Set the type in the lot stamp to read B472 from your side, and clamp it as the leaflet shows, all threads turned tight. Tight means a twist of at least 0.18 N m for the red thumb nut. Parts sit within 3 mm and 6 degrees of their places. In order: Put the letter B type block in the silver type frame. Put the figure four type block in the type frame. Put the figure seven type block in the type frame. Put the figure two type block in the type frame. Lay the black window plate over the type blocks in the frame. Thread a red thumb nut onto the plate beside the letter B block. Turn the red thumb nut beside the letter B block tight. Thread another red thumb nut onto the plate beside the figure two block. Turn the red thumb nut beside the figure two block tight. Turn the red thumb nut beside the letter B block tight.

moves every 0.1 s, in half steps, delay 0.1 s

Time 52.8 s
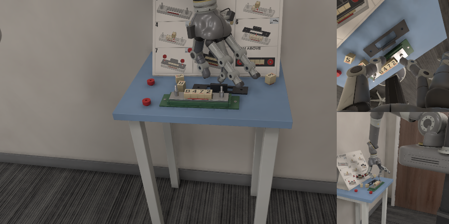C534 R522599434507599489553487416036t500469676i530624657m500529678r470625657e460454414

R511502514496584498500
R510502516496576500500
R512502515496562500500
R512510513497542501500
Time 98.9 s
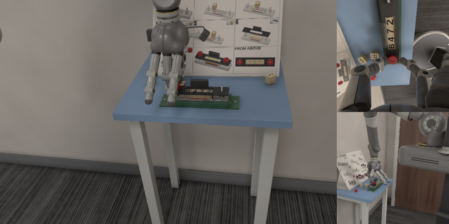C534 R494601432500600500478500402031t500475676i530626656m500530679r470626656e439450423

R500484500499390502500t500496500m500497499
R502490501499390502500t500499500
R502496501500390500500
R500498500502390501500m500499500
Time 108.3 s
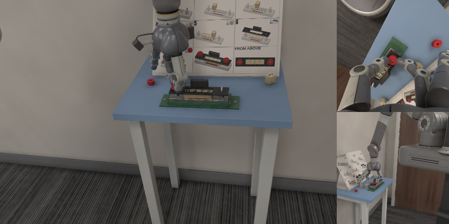C534 R494602432500600500478500598019t500478675i530618663m500520677r470619662e473444396

R500498500500602500500i500492505r500492506
R500498500500576500500t500525489i500492505r500492505
R500498500500546500500i500492505
R503500499501522498500i500492505r500497502
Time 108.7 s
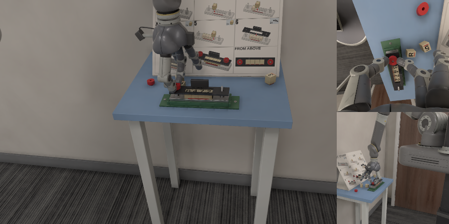C534 R494602432500600500544500590019t500478675i530609669m500520677r470611668e468443401

Ri500492504r500496502
hold
R505498498498500499500
Ri500496502r500497502
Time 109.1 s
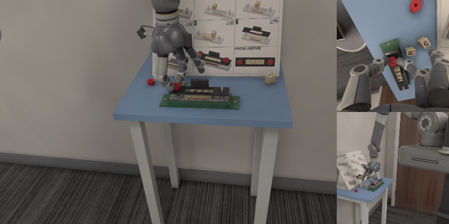C534 R493602432500600501557500582017t500478675i530599675m500519677r470603673e467443402

Rr500496502
Rt500519492i500498501m500471486r500497501
Rt500507498i500501499m500490497r500500499
R504500496500494500500t500499500i500503499m500501500r500503498
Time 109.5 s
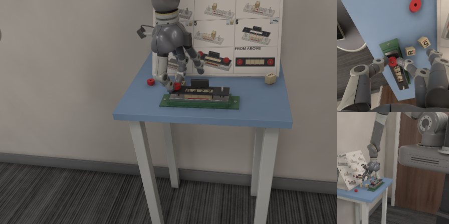C534 R493602432500600500557500582017t500478675i530595676m500519677r470600675e467443402

R504498496500472500500t500498500m500502500
R506496496500446500500t500497500m500503500
R504500497500434500500
R500504500500438500500
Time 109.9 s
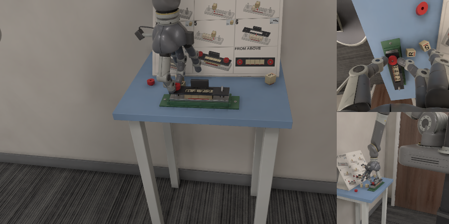C534 R494602432500600500539500592024t500475675i530598675m500522678r470601673e469442400

R499504502500462500500
Rt500500499
R500500500
hold
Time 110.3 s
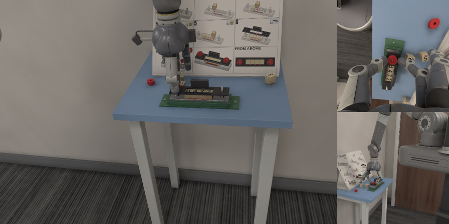C534 R494602432500600500510500599026t500474675i530598675m500523678r470601673e471443398

Rt500502501i500526482m500497500r500523484
R500498500m500496500
R501498498r500519486
Rt500503499m500494498
